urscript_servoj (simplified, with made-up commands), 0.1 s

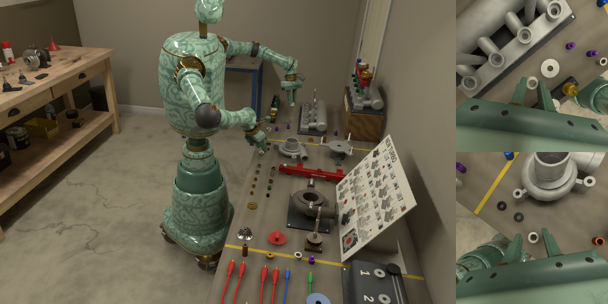R joints 76 62 -106 130 -153 54 -156, 381 -177 41, 34 36 -87, 72 -69 0, 40. L joints 72 61 -77 103 105 -84 14, 484 290 99, 16 -21 -97, -78 -63 1, 22. Torso joints 373. Base. Camera 548 -1608 851, -20 84 -50, 97 23 0
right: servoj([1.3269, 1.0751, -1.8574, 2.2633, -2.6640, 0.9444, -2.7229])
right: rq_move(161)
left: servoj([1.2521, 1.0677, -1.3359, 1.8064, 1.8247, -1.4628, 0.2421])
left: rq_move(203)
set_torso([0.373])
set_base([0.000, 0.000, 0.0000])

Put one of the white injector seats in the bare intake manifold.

right: servoj([1.3272, 1.0747, -1.8575, 2.2627, -2.6631, 0.9444, -2.7234])
left: servoj([1.2792, 1.0672, -1.3068, 1.6559, 1.8863, -1.4978, 0.1413])
left: rq_move(254)
set_base([0.000, 0.000, 0.0002])
